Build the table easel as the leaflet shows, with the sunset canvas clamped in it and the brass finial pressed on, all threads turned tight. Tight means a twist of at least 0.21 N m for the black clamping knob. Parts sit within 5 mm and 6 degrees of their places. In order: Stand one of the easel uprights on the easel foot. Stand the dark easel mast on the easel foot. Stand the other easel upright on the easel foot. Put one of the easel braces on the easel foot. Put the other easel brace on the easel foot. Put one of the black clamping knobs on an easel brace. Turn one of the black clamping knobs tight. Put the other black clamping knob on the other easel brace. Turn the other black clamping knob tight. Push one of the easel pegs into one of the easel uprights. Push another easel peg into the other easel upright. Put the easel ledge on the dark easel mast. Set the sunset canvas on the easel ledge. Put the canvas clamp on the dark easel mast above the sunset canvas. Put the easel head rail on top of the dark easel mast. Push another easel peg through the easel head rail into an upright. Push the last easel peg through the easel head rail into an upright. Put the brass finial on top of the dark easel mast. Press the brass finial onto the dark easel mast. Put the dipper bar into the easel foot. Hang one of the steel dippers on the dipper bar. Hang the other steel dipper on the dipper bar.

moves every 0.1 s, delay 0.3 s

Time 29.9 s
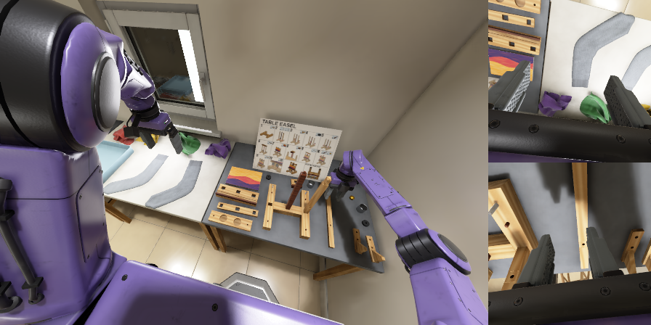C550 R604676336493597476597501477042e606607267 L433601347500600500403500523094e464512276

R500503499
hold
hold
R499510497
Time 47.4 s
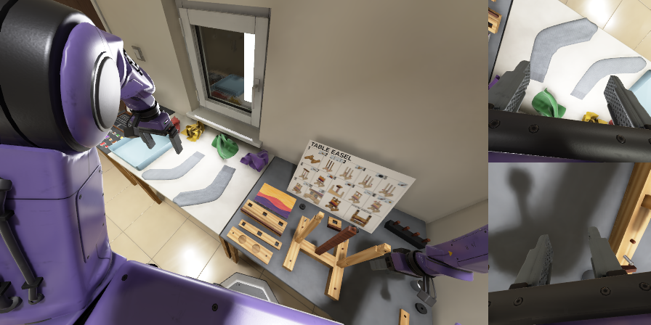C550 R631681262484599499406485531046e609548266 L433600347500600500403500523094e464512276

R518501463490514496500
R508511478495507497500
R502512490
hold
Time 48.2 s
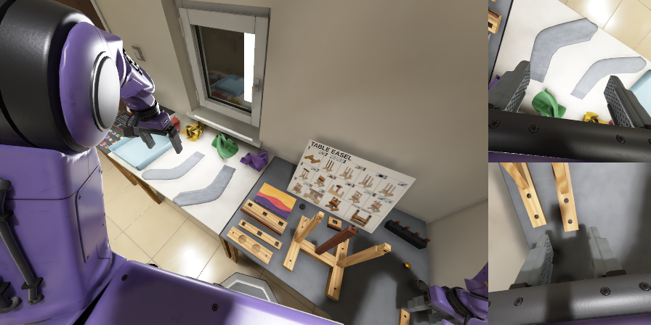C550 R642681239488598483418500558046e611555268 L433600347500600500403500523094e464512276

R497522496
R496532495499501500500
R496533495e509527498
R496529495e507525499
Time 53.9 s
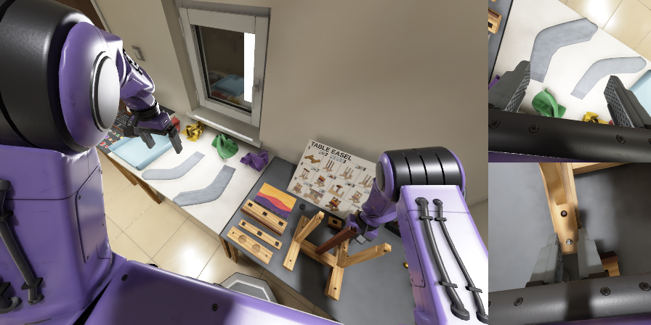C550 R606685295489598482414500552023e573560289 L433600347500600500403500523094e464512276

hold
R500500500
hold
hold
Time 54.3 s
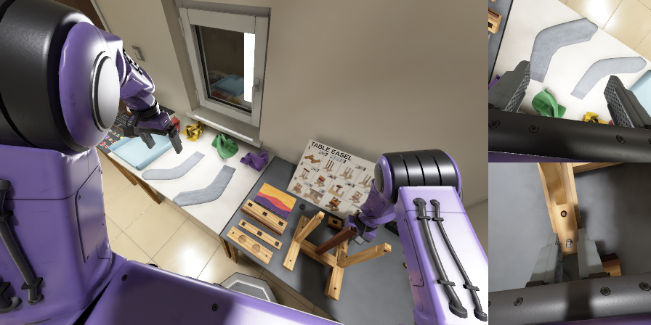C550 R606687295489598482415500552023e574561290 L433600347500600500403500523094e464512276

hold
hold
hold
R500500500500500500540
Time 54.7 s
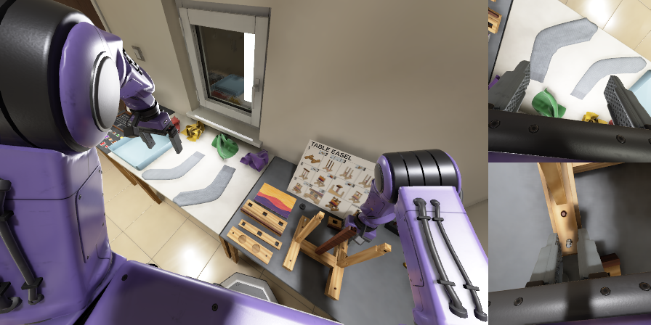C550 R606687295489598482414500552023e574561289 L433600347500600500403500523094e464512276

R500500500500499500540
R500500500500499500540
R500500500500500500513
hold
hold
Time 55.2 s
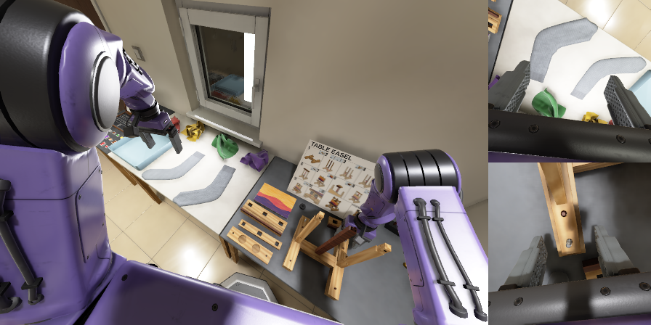C550 R606687295489598482414500551071e573561289 L433600347500600500403500523094e464512276

R501492501
R502478504
R513464502500500499500
R530458494499501497500
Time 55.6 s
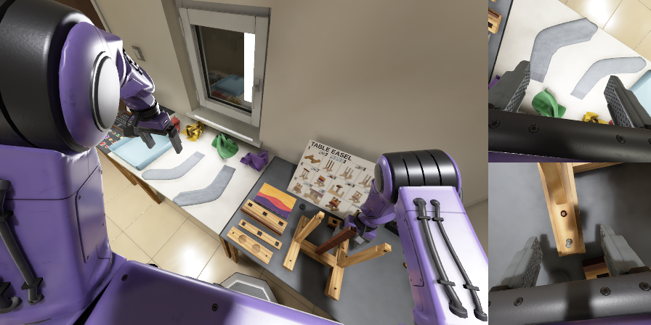C550 R606687295489598482414500552074e573560289 L433600347500600500403500523094e464512276

R546460482499502495500e508478491
R556468470498503494500e515484491
R559475461498503494500e521489491
R558480454498502494500e525492490
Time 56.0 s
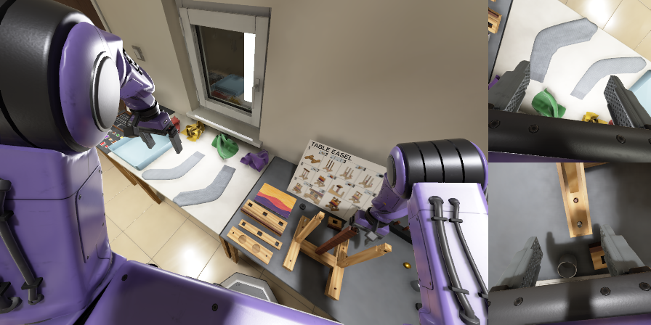C550 R616672294492598481415503553074e574551286 L433600347500600500403500523094e464512276

R553484448498502495500
R547488443498501496500
R539494437498501498500
R532501433498500500500
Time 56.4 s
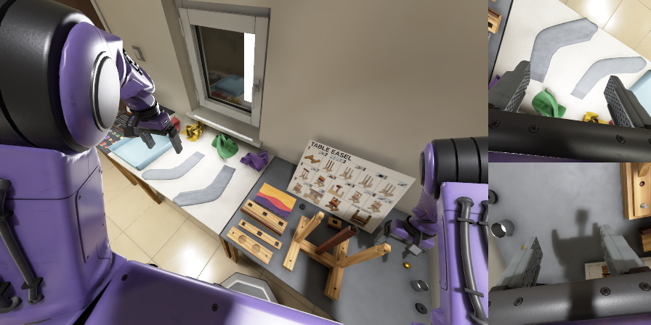C550 R639664275499598479417511555074e583547282 L433600347500600500403500523094e464512276

R521510431499498502500e538503479
R510519432500497504500e541506475
R498527439501495505500e541508472
R488532451502495506500e539510470
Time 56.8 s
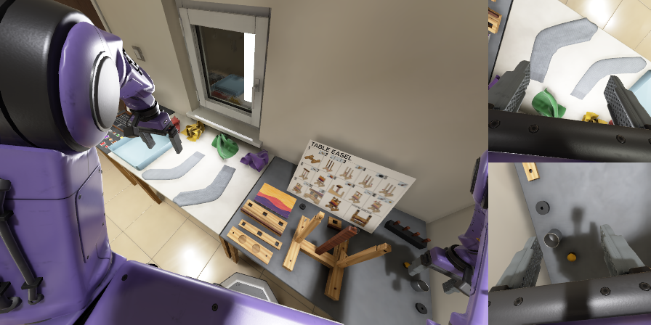C550 R649664254498598478417511555074e597546275 L433600347500600500403500523094e464512276

R486532466502495505500e530512476
R489530481e522516484
R495522491501499501500e513513492
R498512498
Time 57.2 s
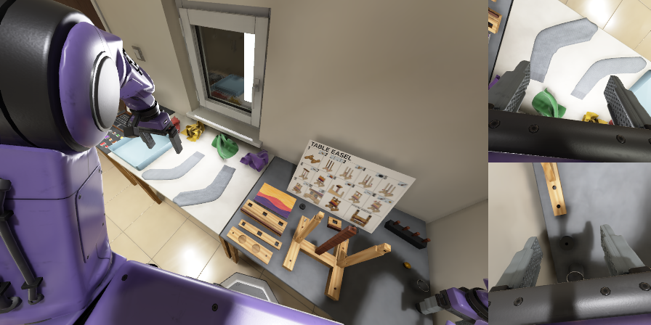C550 R647675234492598480413504550074e612550265 L433600347500600500403500523094e464512276

hold
hold
hold
hold
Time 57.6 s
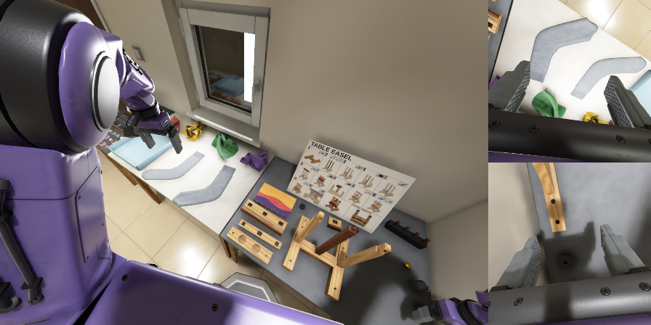C550 R645681232492598481413502549074e615553262 L433600347500600500403500523094e464512276

R499511497
R498522495
R496532492
R497533493
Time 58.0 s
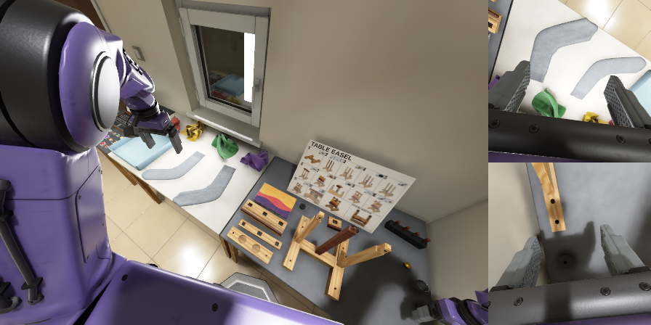C550 R646682232492598481413502549074e616554262 L433600347500600500403500523094e464512276

R497529493500501499500
R498522495
R498512497
R499505499
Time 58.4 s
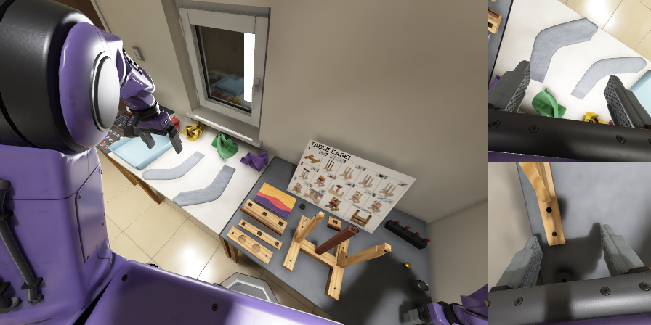C550 R644694229492598480413502549074e620563259 L433600347500600500403500523094e463512276

R500501500500500500500
R500500500
hold
R500499500500500500460
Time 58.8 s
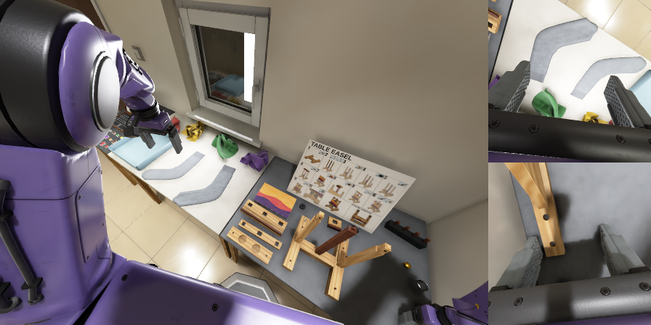C550 R644697228492598480413503550074e622566258 L433600347500600500403500523094e464512276

R500500500500500500460
R500500500500500500460
R500500500500500500466
hold
hold
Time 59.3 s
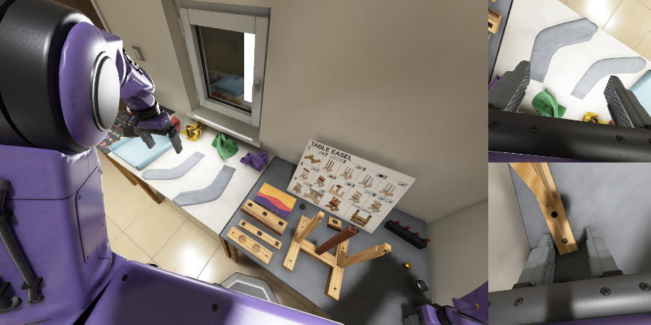C550 R644697228492598480413503550034e621566258 L433600347500600500403500523094e464512276

hold
hold
R500498500
R500487500
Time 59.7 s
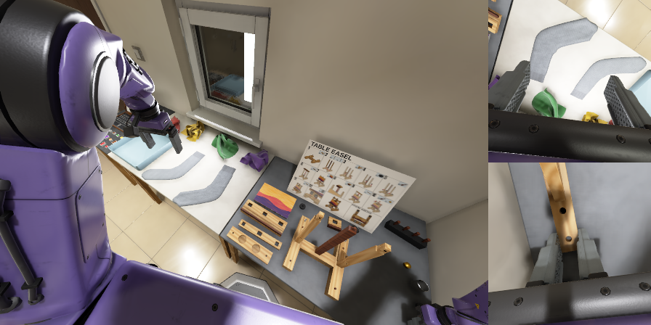C550 R644697228492598480413503550023e621566258 L433600347500600500403500523094e464512276

R499475504501500499500
R496471521506504496500
R492474541511508492500
R489481559516511489500
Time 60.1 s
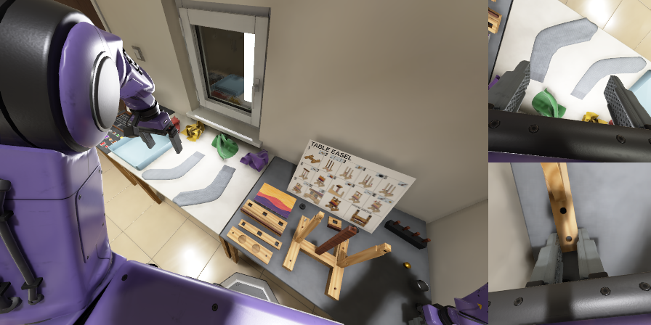C550 R644693229493598481413503550023e620562258 L433600347500600500403500523094e463512276

R488486568518512489500
R488486572519512489500
R489481572518512490500e515489449
R491475571516512490500e512494456
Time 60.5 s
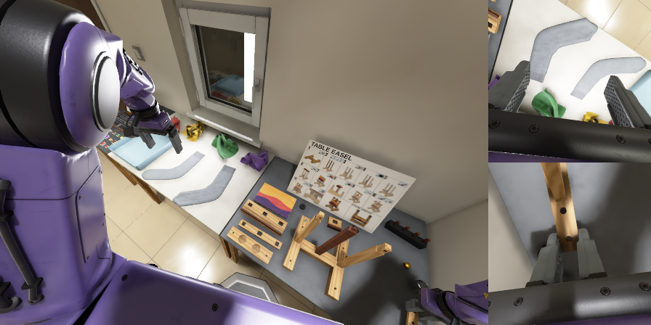C550 R641685248504600499421504561023e621548250 L433600347500600500403500523094e464512276

R494470569514512491500
R499467567509513491500
R500466564503512493500e480483532
R487470559496509496500e468480550
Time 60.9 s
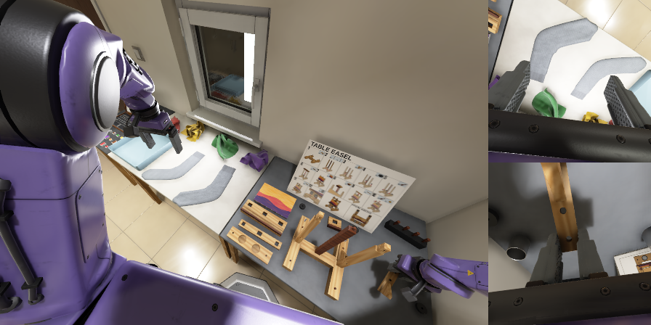C550 R637676274518597518431499573023e624544236 L433600347500600500403500523094e463512276

R469476554492505500500e468485547
R450483546488500504500
R440490538487496507500
R435499531486491510500
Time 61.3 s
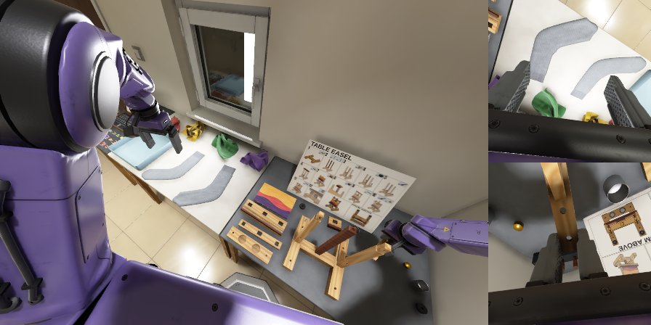C550 R633665296526596513441505580023e615538250 L433600347500600500403500523094e464512275

R434507528486488512500
R433513525487486514500e492527530
R432516523489485515500e489529531
R431518519492486515500e488530529
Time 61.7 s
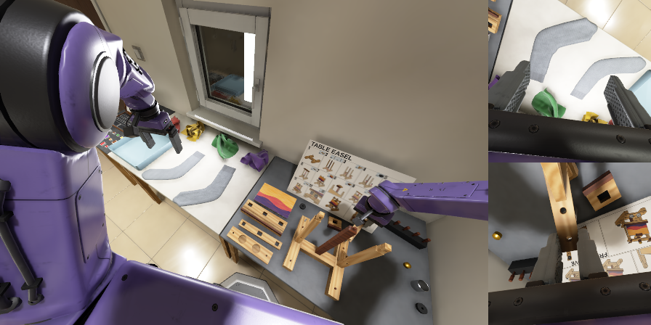C550 R610663310516599498433512573023e610542262 L433600347500600500403500523094e464512276

R432519515493487515500e488532526
R439519510495489514500e489530521
R450519505497492512500
R469521500499495507500
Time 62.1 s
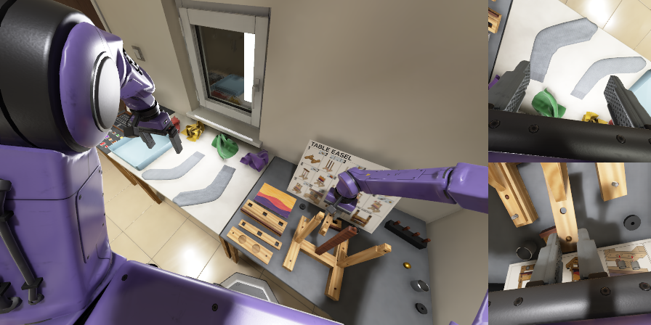C550 R584670317499599486419507558023e605553272 L433600347500600500403500523094e464512276

R485521496
R497515496
R500507498
hold
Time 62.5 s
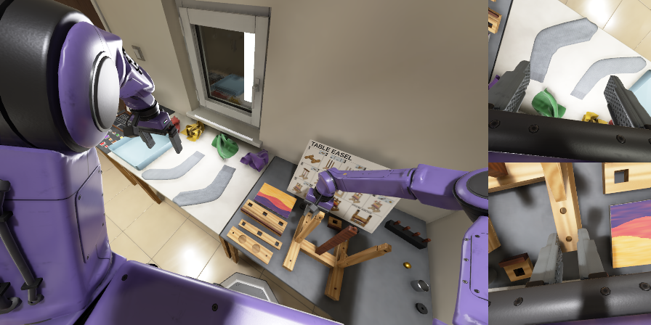C550 R570677318489598482414500551023e602561278 L433600347500600500403500523094e464512276

R500501499500500500500
hold
hold
hold
hold
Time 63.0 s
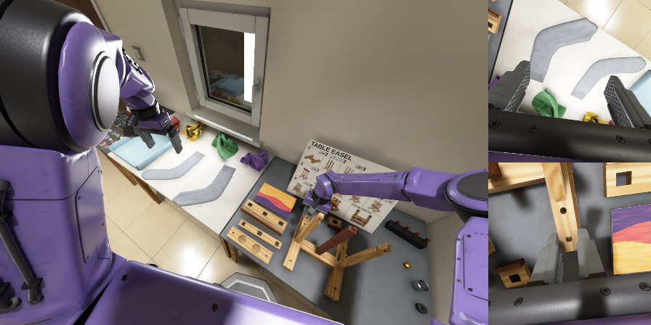C550 R570679318489598482414500551023e602562278 L433600347500600500403500523094e464512276

hold
R501500499
R502502500499501500500
R503503500
R502504500
R501504500
R500505500
R500506500
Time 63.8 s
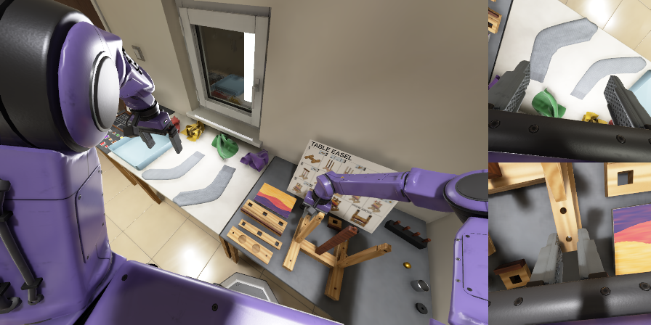C550 R570680318489598481415500552023e602563278 L433600347500600500403500523094e464512276

R500506500
R500507500
R500507500
R500507500
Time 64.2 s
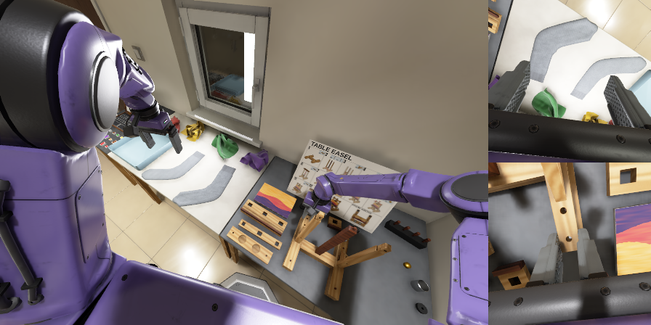C550 R570681318489598482415500552023e602565279 L433600347500600500403500523094e464512276

R500506500
R500506499
R500506500
R500507500
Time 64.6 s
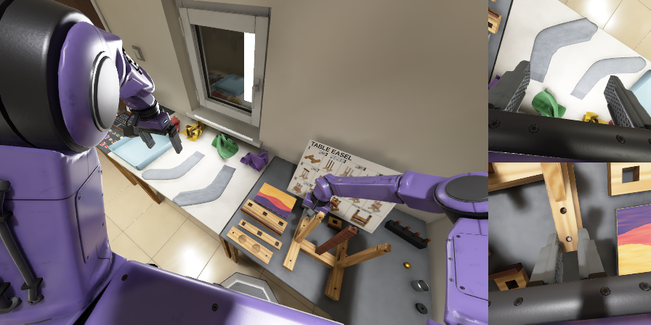C550 R570684318489598482415500552023e601567279 L433600347500600500403500523094e464512276

R500507500500500500500
hold
hold
R500500500
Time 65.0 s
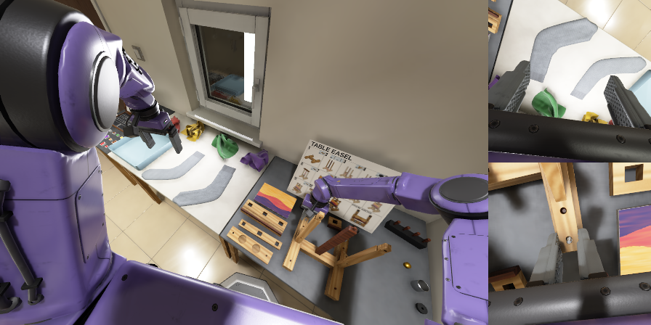C550 R570687318489598481415500552023e601569280 L433600347500600500403500523094e464512276

hold
hold
hold
R500500500500500500540
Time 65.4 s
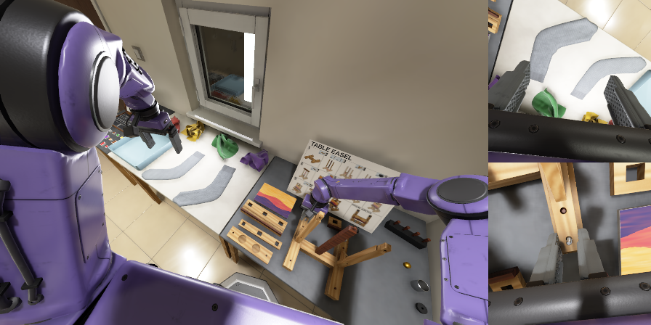C550 R570687318489598482415500552023e601569280 L433600347500600500403500523094e464512276

R500500500500500500540
R500500500500500500540
R500500500500500500519
hold
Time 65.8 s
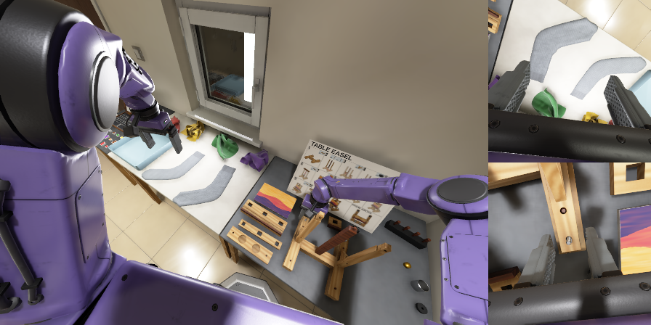C550 R570687318489598482415500552063e601569280 L433600347500600500403500523094e464512276

hold
R500499500
R501489501
R504476504500501500500
R520469503500509497500
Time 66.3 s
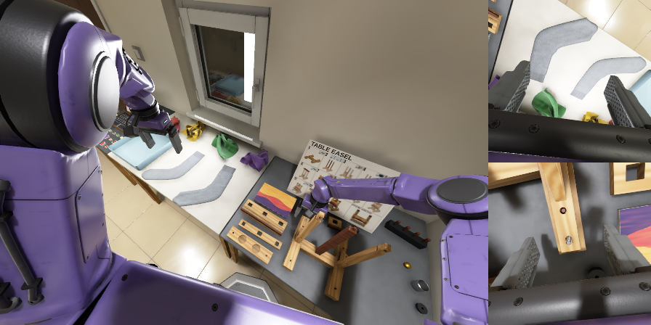C550 R570687318489598482415500552082e601569280 L433600347500600500403500523094e464512276

R542470498500522493500
R560479490499534490500e521476477
R569488484499541489500e521479475
R570494479500544489500e520482474
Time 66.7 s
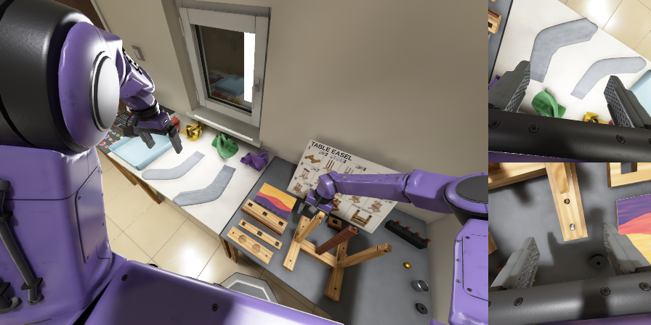C550 R577677318490598483421503562082e605562275 L433600347500600500403500523094e464512276

R568495476501544489500e520485473
R564494473501544490500e519486471
R561494469501545491500e517487471
R557494466501545492500e515486470
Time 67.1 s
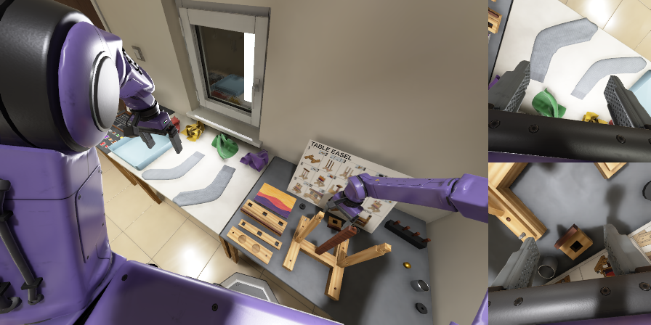C550 R602674312495599487466511593082e613555265 L433600347500600500403500523094e463512276

R554495463502545492500e514488470
R550496461502545493500e512488470
R546496459502545494500e510489471
R541497457502545495500
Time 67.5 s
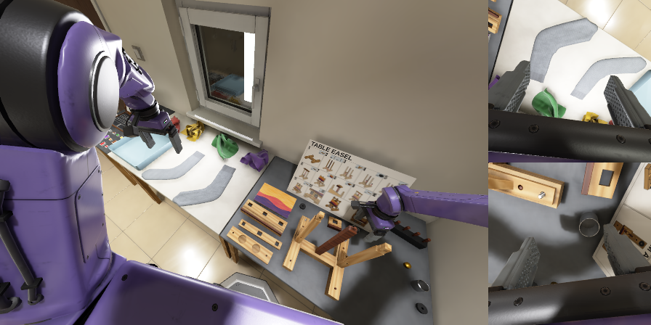C550 R624672300499600491524509597082e619550254 L433600347500600500403500523094e464512276

R536498456503546495500
R532500454503546496500
R528501453503545496500e503491477
R524503451502545497500e502492481
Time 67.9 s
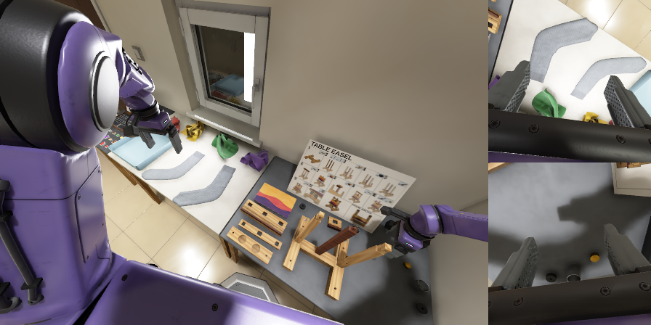C550 R640671284501600494574503567082e623546242 L433600347500600500403500523094e464512276

R520504451502545498500e501493483
R514506451503546499500e501495483
R510508451503545499500e501497483
R506510454502542499500
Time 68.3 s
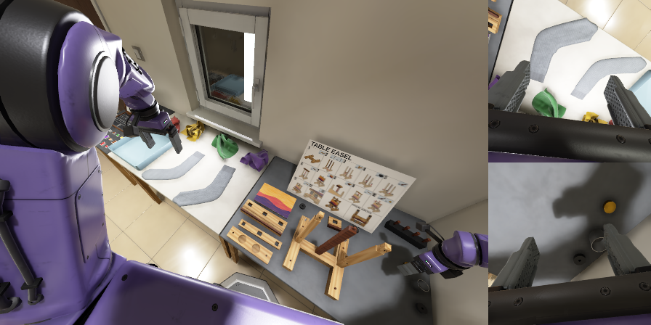C550 R650672266502600497599499514082e625544234 L433600347500600500403500523094e464512276

R503513459501537500500
R500518471501527500500
R499522484500515500500
R500518494
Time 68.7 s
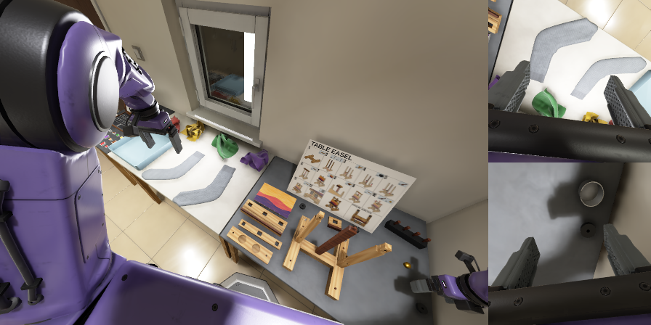C550 R653675249501600499592498460082e625543228 L433600347500600500403500523094e464512276

R500510499
hold
R499500500
hold
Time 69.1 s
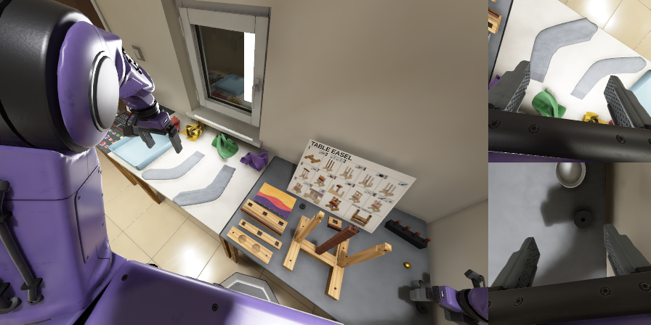C550 R652681244501600499585498448082e627548227 L433600347500600500403500523094e463512276

hold
R500508500
R501518501
R501528501
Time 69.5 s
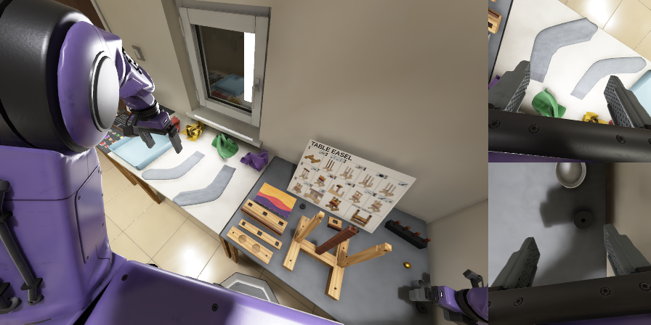C550 R652682245501600499586498448082e628548228 L433600347500600500403500523094e464512276

R501532501501500500500
R500530500
R500524500501500499500
R500515500
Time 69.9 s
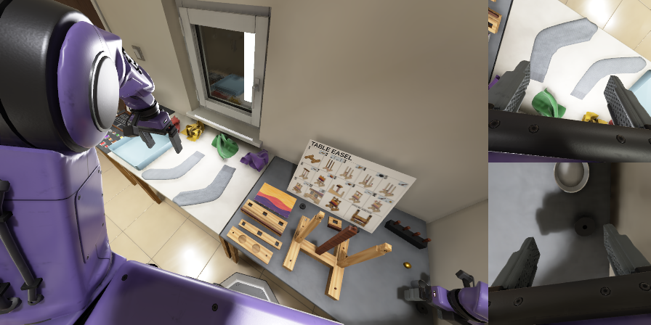C550 R653690245501600499586499448082e630556229 L433600347500600500403500523094e464512276

hold
hold
hold
R500500500500500500460
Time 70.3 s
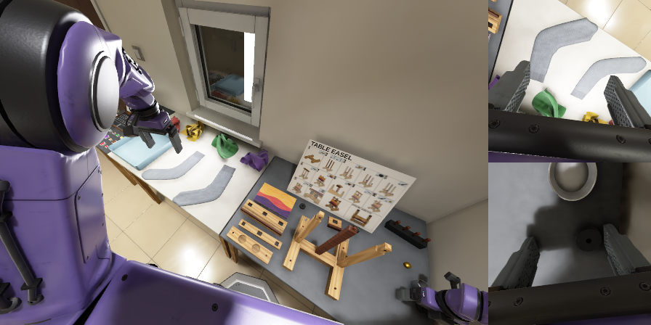C550 R653697245502600500586498448082e632562230 L433600347500600500403500523094e464512276

R500500500500500500460
R500500500500500500460
R500500500500500500460
R500500500500500500460
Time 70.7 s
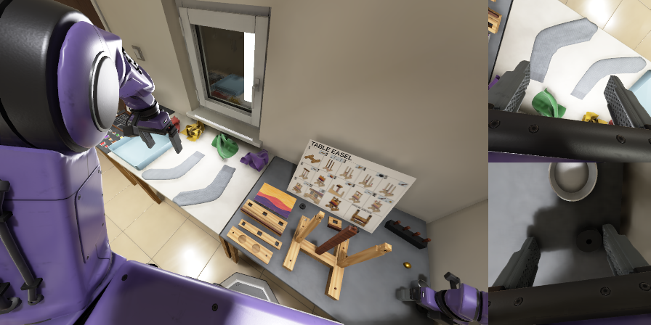C550 R653697245502600500586498448049e632562230 L433600347500600500403500523094e464512276

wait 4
R500492501
R500482501
R501468510500494499500e492471504
R502457522500487498500e488463507
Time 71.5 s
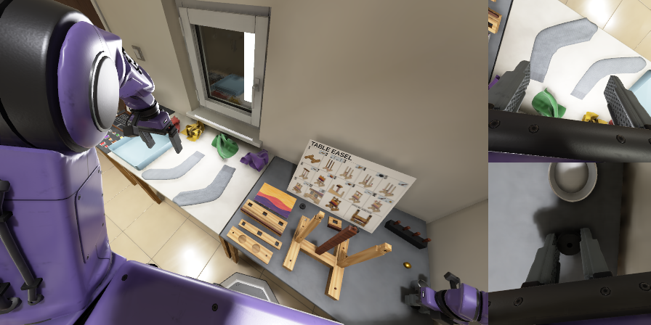C550 R653697245502600500586498448029e631561229 L433600347500600500403500523094e464512276

R501455540500477497500e485463514
R498460555500468496500e485472520
R492469566500462495500e485480526
R485475569500459495500e485485528
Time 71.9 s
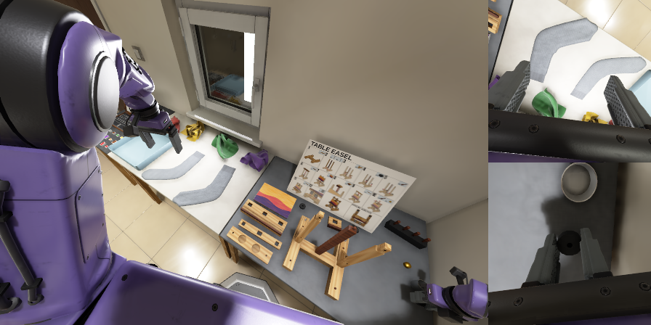C550 R653685250504600501590497458029e628550232 L433600347500600500403500523094e464512276

R476479568500458496500e485489529
R468482565499458497500
R459486562498458497500
R452490558497459498500
